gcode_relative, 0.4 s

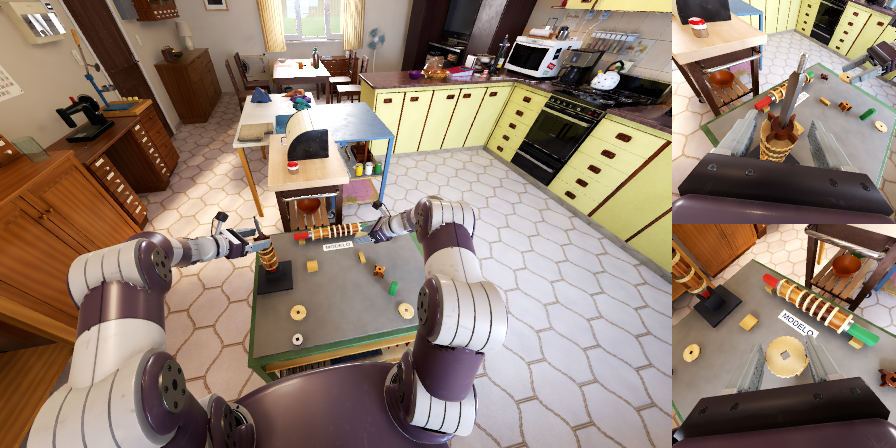R 574 -228 200, 48 53 -70, 74 -67 1, 56. L 564 140 272, 54 -69 -49, -78 -62 1, 71. Base. Camera 23 -16 837, 69 -14 -71, -19 -98 0

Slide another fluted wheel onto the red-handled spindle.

T1 G91 G1 X-8.6 Y86.4 Z51.7 A0.1 B0.3 C5.3 S50.4
T2 G91 G1 X-33.5 Y25.4 Z-7.6 A1.3 B-0.2 C-3.8 S71.1
